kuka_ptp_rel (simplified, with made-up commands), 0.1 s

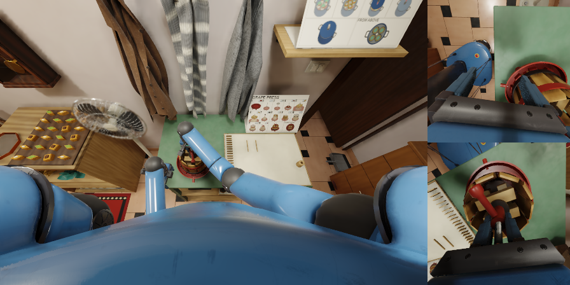R joints -41 29 67 0 -95 53, 477 131 217, 0 0 -100, 19 98 0, 30. L joints 11 -18 117 0 -98 -110, 318 259 175, 1 0 -100, 99 -17 1, 94. Torso joints 842. Base. Head 0 61. Camera 97 -1 990, 49 0 -87, 0 -100 0

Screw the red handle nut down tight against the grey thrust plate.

R: GRIP(14.7)
